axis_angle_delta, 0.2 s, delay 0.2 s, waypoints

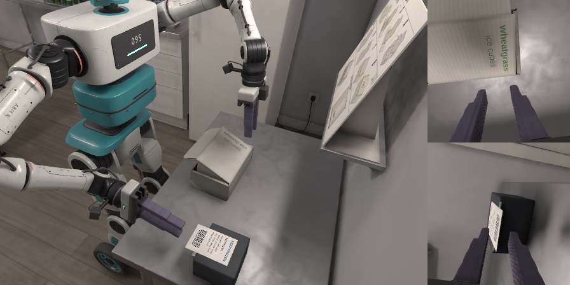R 477 -328 84, 98 2 -21, -21 0 -98, 31. L 535 42 182, 10 0 -100, -1 100 0, 36. Base. Camera 713 -696 741, -29 71 -64, 91 42 5

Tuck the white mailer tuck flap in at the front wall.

right position: 0.7 0.9 0.5; rotation: 0.60 0.55 -0.58 7.7; gripper: 7.1
left position: -1.1 0.0 0.5; rotation: 0.14 -0.45 -0.88 0.3; gripper: 7.6
base: 0.0 0.0 0.0
